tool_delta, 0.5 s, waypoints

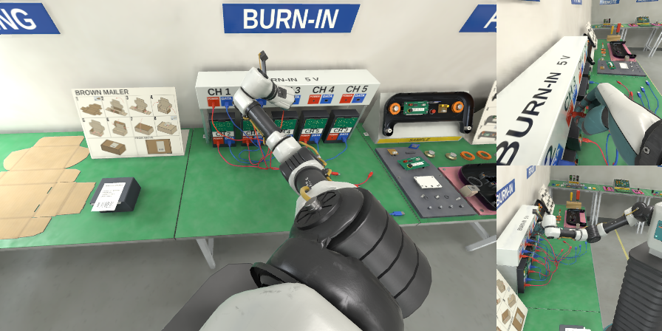R 142 442 725, 5 78 62, 100 -1 -6, 0, tips 10 40 123, 16 60 125, 7 45 63, -10 43 56, -22 41 51. Base. Head -49 49. Camera 689, 1 76 65, 100 -2 0

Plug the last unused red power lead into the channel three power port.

R503497510502501499500t509527487i506470485m500500500r500500500l501499501 B500500500
